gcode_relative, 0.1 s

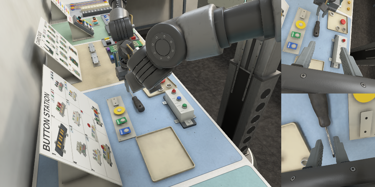R 495 -137 51, 0 0 -100, 100 -4 0, 24. L 521 123 263, -25 -69 -68, -96 10 25, 54. Base. Camera 717 589 617, -27 -73 -62, -91 40 -8

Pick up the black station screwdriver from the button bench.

T2 G91 G1 X1.2 Y-4.5 Z-0.1 A-2.3 B-3.1 C-3.0 S54.3
